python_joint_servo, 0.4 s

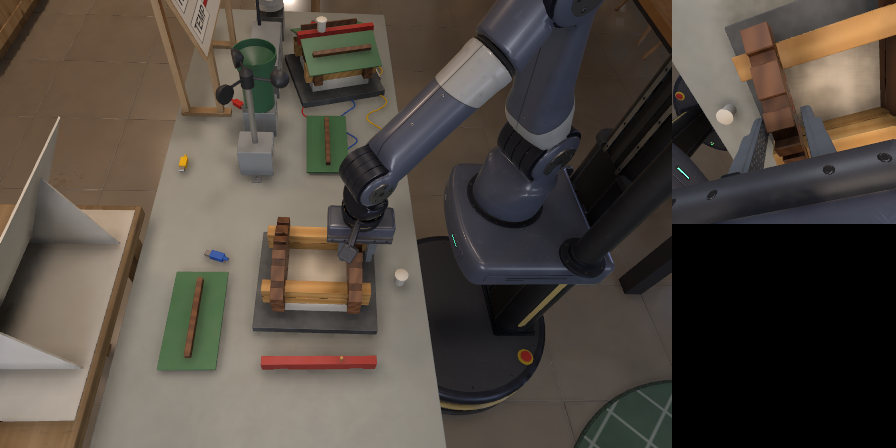R joints -26 29 104 0 48 -62, 399 165 121, 0 0 -100, 100 -4 0, 38. Torso joints 463. Base. Camera 485 591 839, -6 -57 -82, -100 3 5
arm.servo_j([-0.452, 0.499, 1.807, -0.004, 0.838, -1.079])
arm.gripper.move(0.038)
torso.move(0.463)
base.move(0.000, 0.000, 0.000)

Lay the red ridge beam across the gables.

arm.servo_j([-0.469, 0.423, 1.749, -0.025, 0.982, -1.096])
arm.gripper.move(0.041)
